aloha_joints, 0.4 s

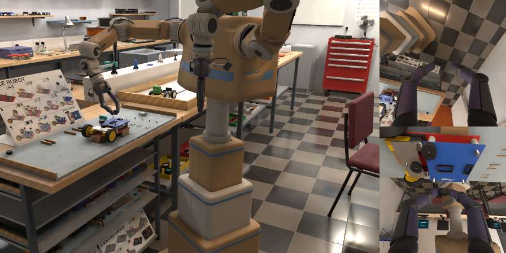R joints 96 52 -121 82 -64 40 -90, 333 -339 129, -27 48 -84, -87 -50 0, 20, tips 0 -18 146, 0 19 147. L joints 139 46 -122 127 -75 29 37, 305 305 302, 0 0 -100, 63 78 0, 31, tips 0 24 146, 0 -23 147. Torso joints 612. Base. Camera 913 1168 588, -52 -79 -32, -84 55 2
[2.430, 0.807, -2.130, 2.224, -1.302, 0.503, 0.647, 0.24, 0.000, 0.024, 0.146, 0.000, -0.023, 0.147, 1.676, 0.914, -2.119, 1.424, -1.110, 0.704, -1.567, 0.16, 0.000, -0.018, 0.146, 0.000, 0.019, 0.147, 0.612, 0.000, 0.000, 0.000]

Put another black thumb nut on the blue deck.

[2.430, 0.807, -2.130, 2.224, -1.302, 0.504, 0.647, 0.25, 0.000, 0.024, 0.146, 0.000, -0.024, 0.147, 1.676, 0.914, -2.119, 1.426, -1.110, 0.703, -1.567, 0.04, 0.000, -0.013, 0.144, 0.000, 0.011, 0.144, 0.612, 0.057, 0.031, 0.004]
